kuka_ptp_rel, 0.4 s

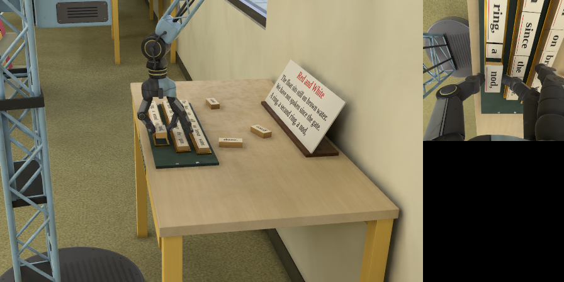R joints 18 72 14 143 22 -38 -22, 346 4 68, 4 0 -100, 99 -16 4, 31, tips 0 -29 176, 30 95 176, 0 25 178, -30 95 176. Torso joints 784. Base. Camera -131 -1734 754, 33 87 -38, 94 -35 2

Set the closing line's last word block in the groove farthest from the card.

PTP_REL {A1 -0.56, A2 1.72, A3 0.02, A4 -1.16, A5 -0.05, A6 -0.61, A7 0.32}
GRIP(16.1)
